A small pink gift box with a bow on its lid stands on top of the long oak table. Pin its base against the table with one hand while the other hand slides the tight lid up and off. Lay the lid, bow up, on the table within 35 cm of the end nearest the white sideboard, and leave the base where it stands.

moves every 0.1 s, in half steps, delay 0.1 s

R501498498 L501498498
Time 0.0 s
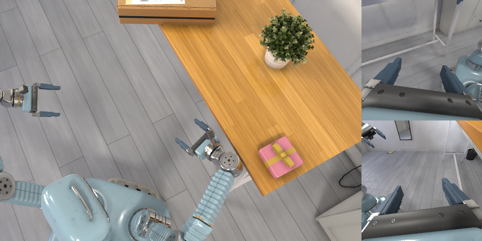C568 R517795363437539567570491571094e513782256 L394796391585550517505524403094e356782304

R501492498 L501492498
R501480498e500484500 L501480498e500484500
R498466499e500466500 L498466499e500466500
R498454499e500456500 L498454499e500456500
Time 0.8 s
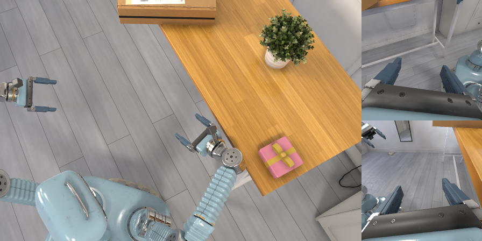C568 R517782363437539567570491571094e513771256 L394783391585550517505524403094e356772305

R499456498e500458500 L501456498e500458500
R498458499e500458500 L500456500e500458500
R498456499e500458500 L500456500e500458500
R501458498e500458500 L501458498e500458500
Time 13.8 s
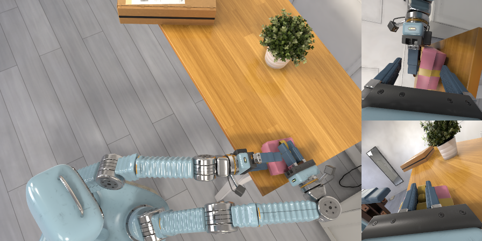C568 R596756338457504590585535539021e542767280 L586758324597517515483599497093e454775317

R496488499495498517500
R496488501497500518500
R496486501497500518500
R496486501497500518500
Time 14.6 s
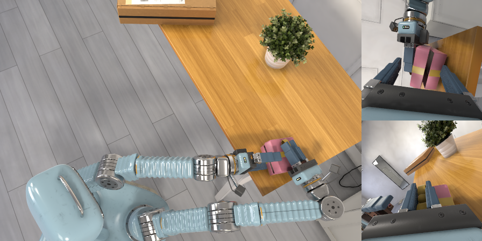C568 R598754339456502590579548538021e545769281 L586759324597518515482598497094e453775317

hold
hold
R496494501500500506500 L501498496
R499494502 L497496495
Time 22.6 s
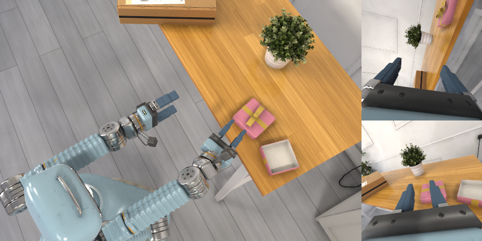C568 R555739346561513578577514438037e454756261 L507747371583505555496600497094e391749294

hold
hold
hold
hold
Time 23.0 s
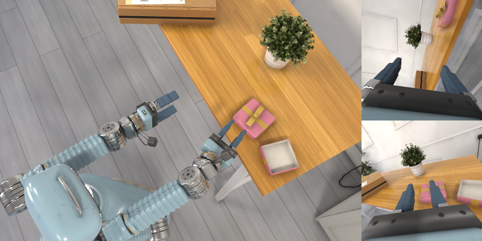C568 R555739346561513578577514438037e454756261 L507747371583505555496600497094e391749294

hold
hold
hold
hold
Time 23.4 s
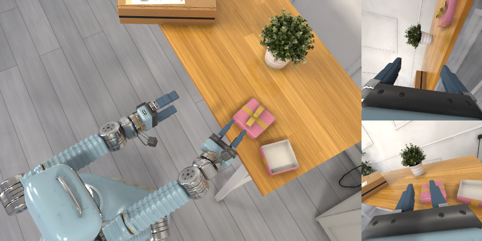C568 R555739346561513578577514438037e454756261 L507747371583505555496600497094e391749294

done
